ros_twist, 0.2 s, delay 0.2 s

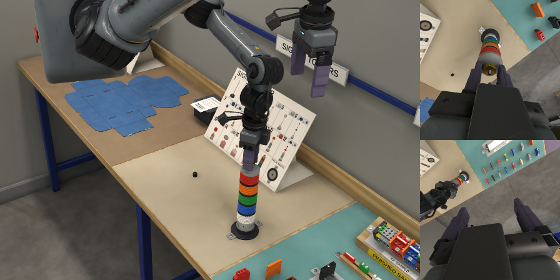R 446 -295 644, 0 0 -100, 0 -100 0, 94. L 430 -59 265, -1 0 -100, -62 -79 0, 33. Base. Camera -47 -1212 1160, 24 80 -55, 96 -28 3

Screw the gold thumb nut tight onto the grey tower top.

right_twist: {linear: {x: 0.000, y: 0.000, z: 0.000}, angular: {x: 0.00, y: 0.00, z: 0.00}}
right_gripper: {position: 0.094}
left_twist: {linear: {x: 0.000, y: 0.000, z: 0.000}, angular: {x: 0.00, y: -0.01, z: -1.65}}
left_gripper: {position: 0.010}
cmd_vel: {linear: {x: 0.000, y: 0.000}, angular: {z: 0.00}}
